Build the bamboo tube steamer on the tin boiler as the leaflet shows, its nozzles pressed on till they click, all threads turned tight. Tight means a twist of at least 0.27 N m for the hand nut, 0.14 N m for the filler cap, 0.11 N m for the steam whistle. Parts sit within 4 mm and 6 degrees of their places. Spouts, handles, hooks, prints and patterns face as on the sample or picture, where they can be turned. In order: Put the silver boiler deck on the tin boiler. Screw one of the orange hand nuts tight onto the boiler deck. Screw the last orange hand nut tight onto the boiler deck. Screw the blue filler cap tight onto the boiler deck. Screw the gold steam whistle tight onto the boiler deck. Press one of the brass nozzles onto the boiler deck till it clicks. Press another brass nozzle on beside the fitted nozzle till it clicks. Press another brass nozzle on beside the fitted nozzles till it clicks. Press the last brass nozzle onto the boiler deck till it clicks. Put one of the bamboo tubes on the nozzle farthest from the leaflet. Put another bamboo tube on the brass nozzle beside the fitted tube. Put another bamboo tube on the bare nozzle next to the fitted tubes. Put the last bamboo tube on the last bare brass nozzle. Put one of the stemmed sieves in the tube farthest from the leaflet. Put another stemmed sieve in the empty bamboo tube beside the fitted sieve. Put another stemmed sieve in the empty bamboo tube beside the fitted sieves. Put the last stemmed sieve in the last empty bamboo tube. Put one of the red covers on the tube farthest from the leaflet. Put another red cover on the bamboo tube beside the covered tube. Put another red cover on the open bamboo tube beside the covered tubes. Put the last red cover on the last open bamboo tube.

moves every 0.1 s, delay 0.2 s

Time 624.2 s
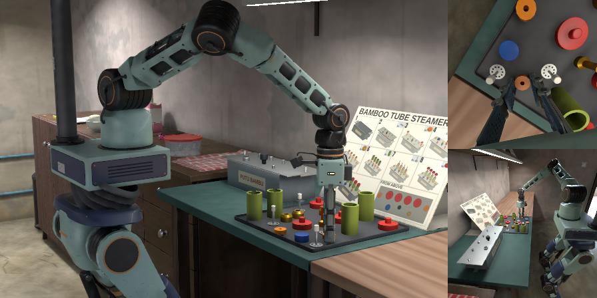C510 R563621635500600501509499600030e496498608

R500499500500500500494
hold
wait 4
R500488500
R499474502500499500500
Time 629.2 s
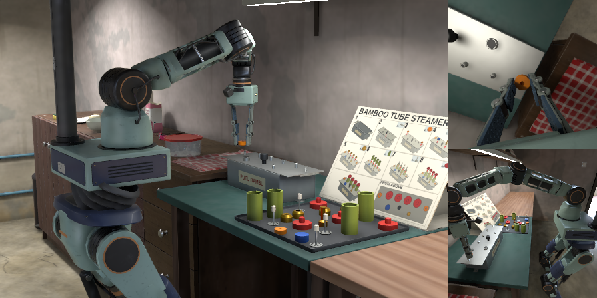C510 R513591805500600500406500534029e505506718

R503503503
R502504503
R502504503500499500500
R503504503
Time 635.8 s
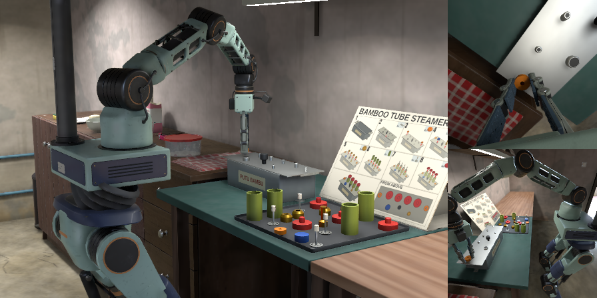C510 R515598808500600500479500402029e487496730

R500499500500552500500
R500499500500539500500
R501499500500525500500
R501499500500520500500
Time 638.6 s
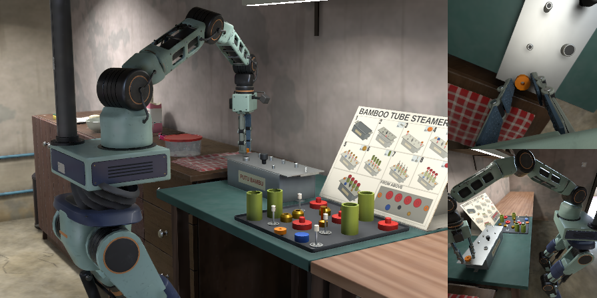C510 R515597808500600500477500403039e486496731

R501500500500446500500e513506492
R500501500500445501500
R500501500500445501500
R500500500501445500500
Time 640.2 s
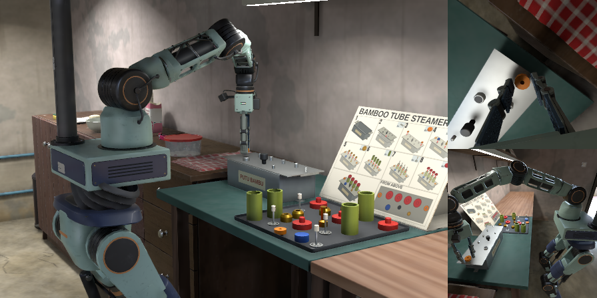C510 R515598807499600500504500600039e500506723

R501500500500446500500
R499500501500447500500e505510499
R499500501500455500485
R501500500500491500500
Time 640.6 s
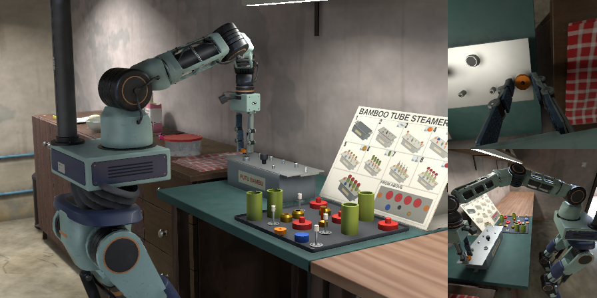C510 R515598807499600500429499571039e503509722

R501500500500530500500
R500500500500550500500
R500500500500554500500
R500500500500554500500e496493501
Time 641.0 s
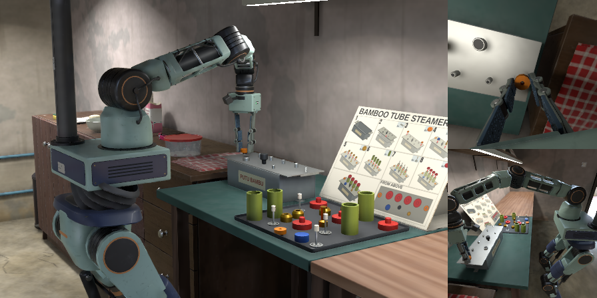C510 R515598808499600500420499560030e503510722

R500500500500555500500
R500500500500555500500
R500500500500555500500e495493503
R500500500499555500500
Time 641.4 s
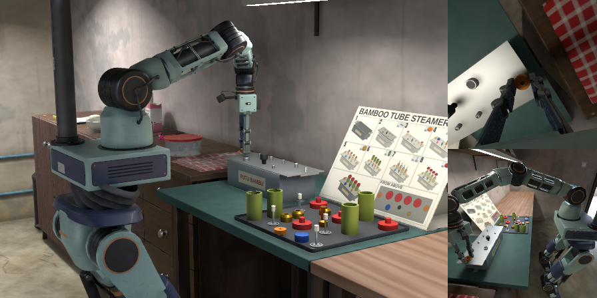C510 R515598808499600500489500599030e501506723

R500500500500555500500
R500500500500554500500
R500500500499554500500e494496504
R500500500499554500500
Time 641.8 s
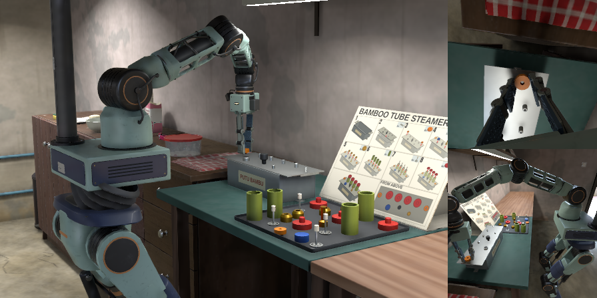C510 R515598807499600501567500575030e498503724

R500500500500555500500
R500500500500554500500
R501500500500554501500
R501500500500555501500
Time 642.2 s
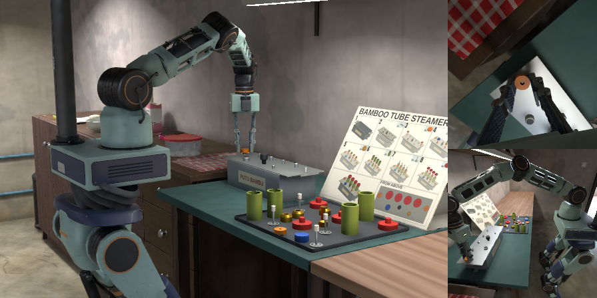C510 R515598808500600500600500501030e495500725

R501500500500556500500e493497504
R501500500500555500500
R501500500500555500500
R501500500500555500500
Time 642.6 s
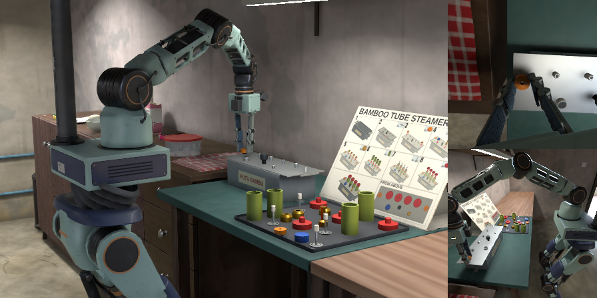C510 R515598808500600500568500427030e491498728

R501500500500554500500
R501500500500555500500
R501500500500553500500
R501500500500540500500e495498503
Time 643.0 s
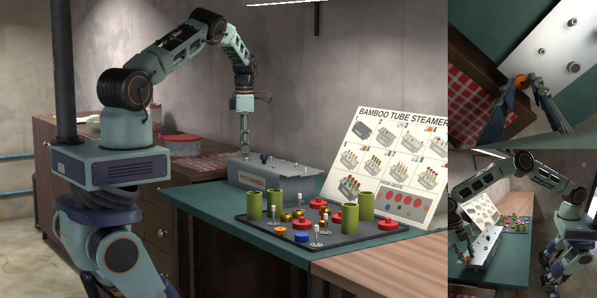C510 R515598808499600500492500400030e487496730

R501500500500525500500
R501500500500519500500
R501500500499518500500
R501500500499518500500
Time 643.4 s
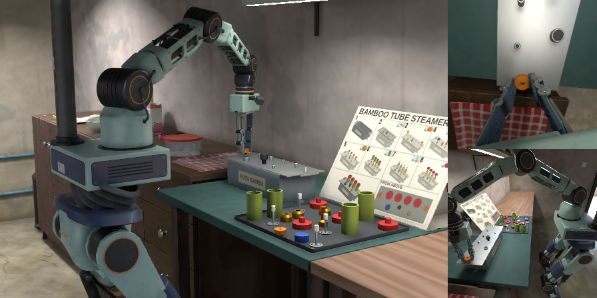C510 R515598808499600500436500423030e484495732

R501500500499520500500
R501500500499533500500
R501500500499547500500
R501500500499551500500
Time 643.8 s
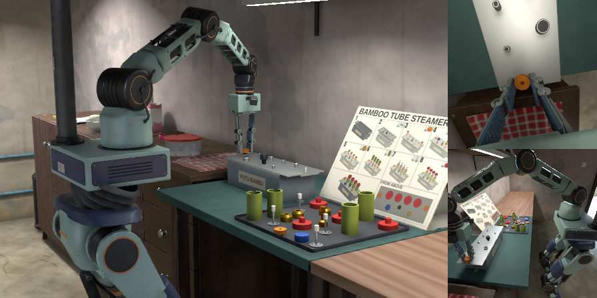C510 R515598808499600500416500445030e482495733

R501500500499548500500e494501504
R500500500499528500500
R500500500500509500500
hold
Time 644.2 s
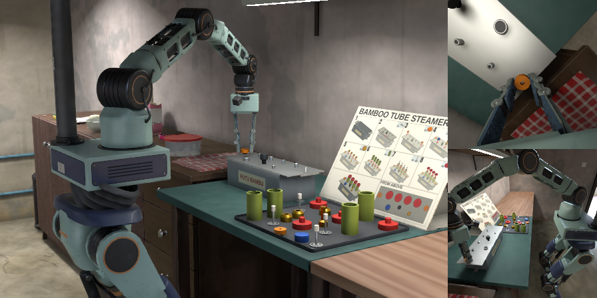C510 R515598808500600500401500514030e478494735

hold
R501500500500479500510
R501500500500457500509
R500500499500448500500
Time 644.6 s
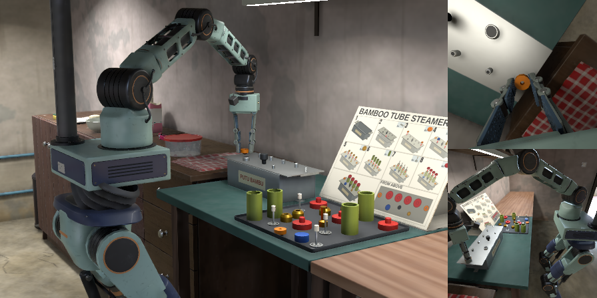C510 R515598808500600500403500522030e478494735

R499500500500447500500
R499500500500445500500
R500501500500445501500
R500501500500446501500
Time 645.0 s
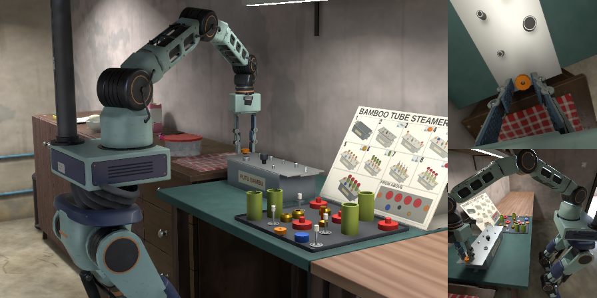C510 R515598808500600500412500452039e481495733

R500500500500445500500e513504493
R500500500501445500500
R500500500501445500500
R500500500500445500500
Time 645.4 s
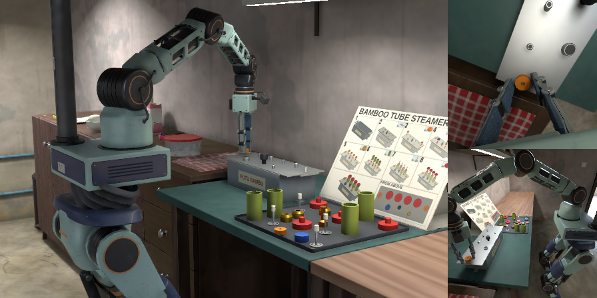C510 R515598808500600500476500403039e486496731

R500500500500445500500
R501500500500446500500
R500500500500445500500
R500500500500445500500
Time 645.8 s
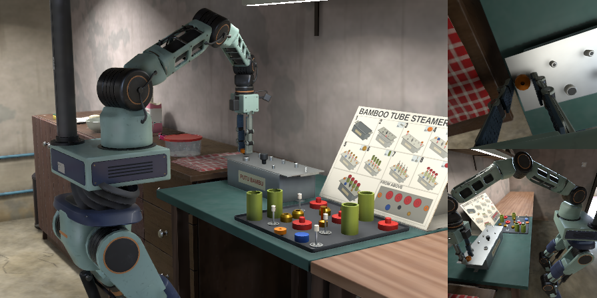C510 R515598808500600500556500417039e490497728

R499500500500445500500e511508494
R500500500500445500500
R500500500500446500500
R500500500500445500500
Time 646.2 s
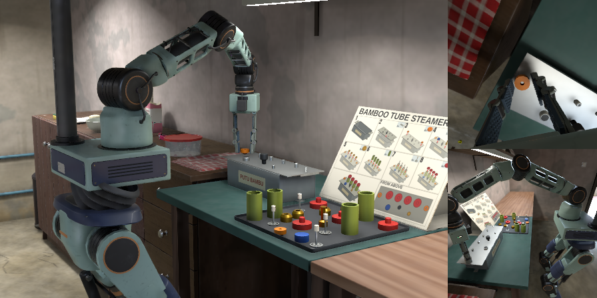C510 R515598808500600500599501486039e494500726

R499501500500445500500
R500500500500446500500
R500500500500445500500
R500500501500446500500e508510496
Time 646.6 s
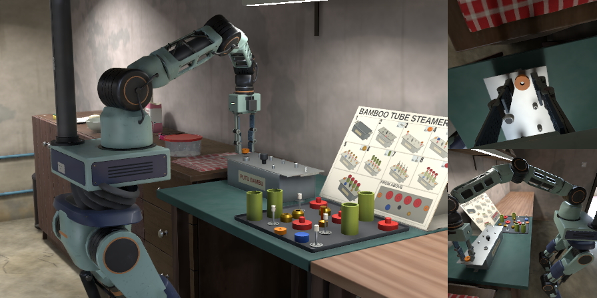C510 R515598808499600500577500564039e498503724

R500500500500446500500
R500501500500445500500
R500500500500446500500
R500500500500446500500
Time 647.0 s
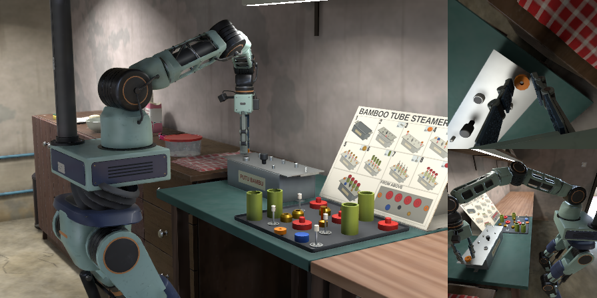C510 R515598808499600500504500600039e501507723

R500500500500446500500
R499500500500447500500e506508497
R500500500500457500485
R500501500500493500500
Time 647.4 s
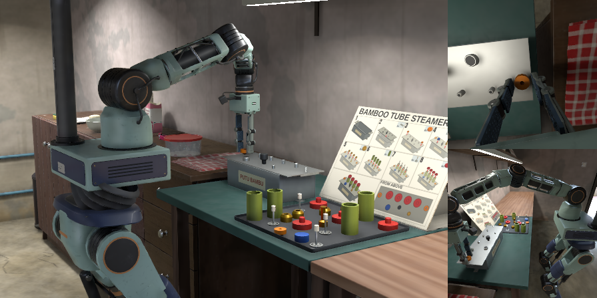C510 R515598808499600500428500570039e502509722

R500500500500530500500
R500500500500549500500
R500500500501554500500e498495501
R500500500500555500494
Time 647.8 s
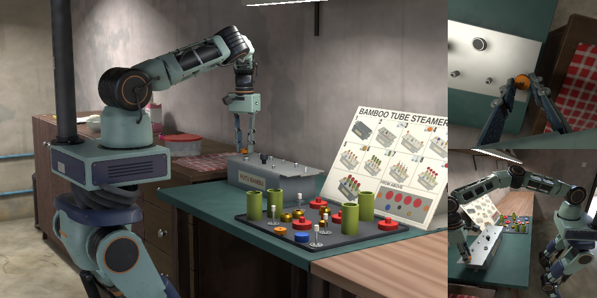C510 R515598808500600499420500559030e503510722

R500500500500555500500
R500500501500555500500
R500500501500555500500
R500500501500555500500
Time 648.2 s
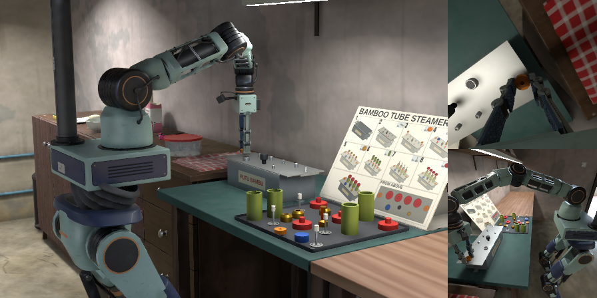C510 R515598808499600500489500599030e501507723

R500500501500555500500e495494502
R500500501500554500500
R500500501500555500500
R500500501500556500500
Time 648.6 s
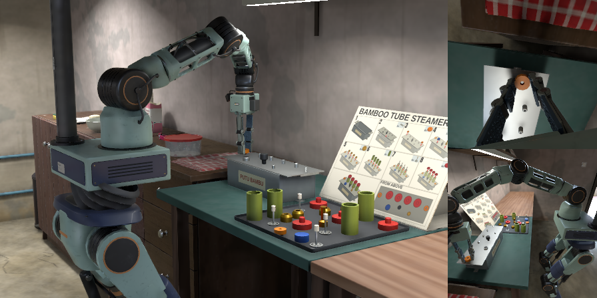C510 R515598807499600500566501575030e498504724

R500500501500555500500
R500500501500555500500e493495503
R500500501500555500500
R501500501500554500500
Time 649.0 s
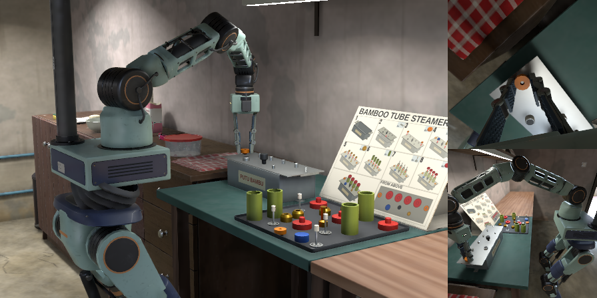C510 R515598807499600500600501501030e495500726

R501500501500554500500
R501500501500554500500
R501500501500554500500e493497505
R501500501500555500500
